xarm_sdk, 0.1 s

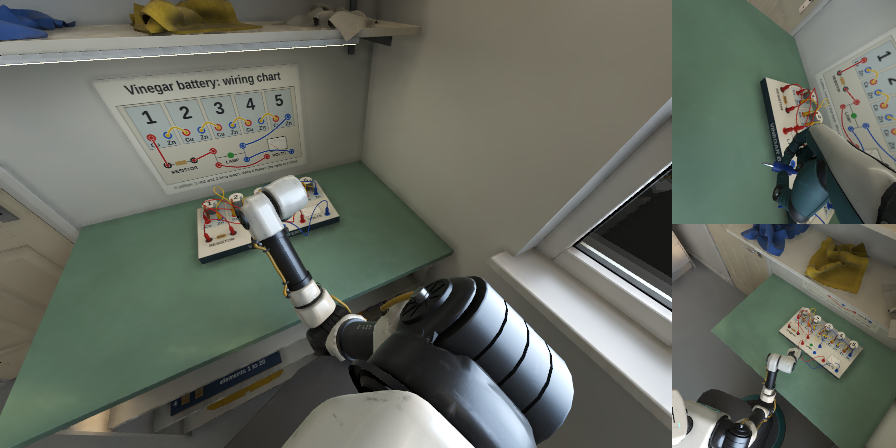R 471 -244 993, 0 -27 -96, 94 34 -10, 1, tips 17 34 106, 19 56 108, 7 45 63, -10 42 57, -22 41 51. Base. Head -45 45. Camera 58 -60 1483, 49 -50 -72, -71 -71 1
arm.set_servo_cartesian([470.8, -244.4, 993.2, -174.4, 14.4, 111.5])
arm.set_gripper_position(6)
arm.move_thumb(17.2, 34.5, 106.4)
arm.move_index(19.4, 55.7, 108.0)
arm.move_middle(6.6, 44.6, 63.0)
arm.move_ring(-10.3, 41.9, 56.6)
arm.move_little(-21.6, 41.2, 51.2)
base.move(0.0, 0.0, 0.0)
head.move(-44.9, 45.0)

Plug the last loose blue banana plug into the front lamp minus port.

arm.set_servo_cartesian([492.8, -275.3, 1025.5, -177.0, 24.7, 98.1])
arm.set_gripper_position(4)
arm.move_thumb(19.5, 51.1, 97.4)
arm.move_index(21.5, 41.3, 98.6)
arm.move_middle(6.6, 44.4, 63.2)
arm.move_ring(-10.0, 42.7, 55.8)
arm.move_little(-21.2, 41.2, 51.0)
base.move(-0.1, 0.1, 0.0)
